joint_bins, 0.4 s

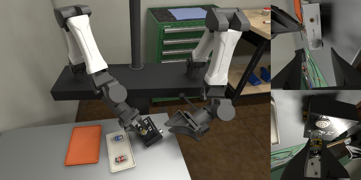R joints 35 23 125 -17 73 21, 392 10 64, 43 65 -63, -48 75 45, 21. L joints 4 27 140 -31 35 50, 382 121 64, 35 -84 -42, -16 39 -91, 58. Camera 753 -9 583, -76 0 -65, 2 100 -2

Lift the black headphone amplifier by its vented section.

128 128 128 128 128 128 62 146 148 125 95 139 151 197
